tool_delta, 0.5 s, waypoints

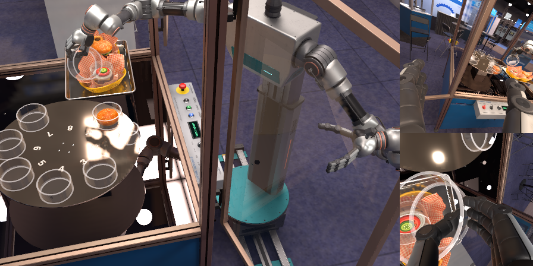R -535 1183 1685, -56 83 0, -82 -55 -17, 1, tips 0 -11 144, 23 3 144, 0 8 146, -23 7 146. L 428 1069 1038, -99 14 -3, -7 -28 96, 126, tips 0 76 145, 23 -74 147, 0 -74 147, -23 -74 147. Base. Camera 2404, 1 70 71, 100 -2 0

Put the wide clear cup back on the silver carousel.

R546522537526530556499t500521489i500489494m500488495r500493497 L500500499 B500500500
